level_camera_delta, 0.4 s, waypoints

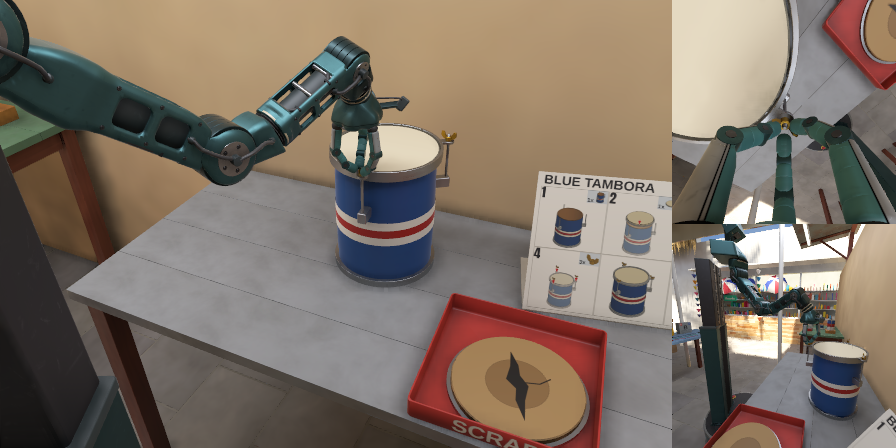R 23 505 969, 0 100 0, -28 0 -96, 9, tips 0 -13 151, 15 9 153, -7 4 150. Base. Camera 831, -2 55 83, 100 4 0

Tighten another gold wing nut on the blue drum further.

R503500501500530500491t500506497i488493493m505497497 B500500500
